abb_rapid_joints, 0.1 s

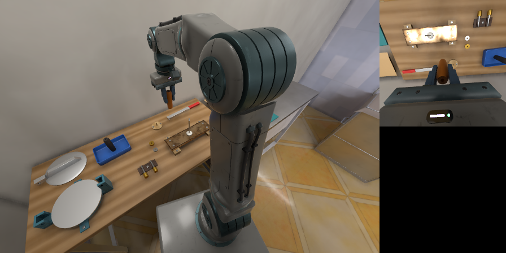R joints -2 8 8 95 -1 77 -8, 494 69 222, 0 0 -100, -31 95 0, 25. Torso joints 390. Camera -1 127 580, 65 -20 -74, -29 -96 0
MoveAbsJ [-1.7,8.2,8.1,95.5,-1.0,76.6,-8.0], vmax, fine, tool0;
g_MoveTo 25.0;
Set_torso [390.0];

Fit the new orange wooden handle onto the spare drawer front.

MoveAbsJ [1.8,2.2,5.8,102.1,-0.2,76.1,-13.9], vmax, fine, tool0;
g_MoveTo 0.0;
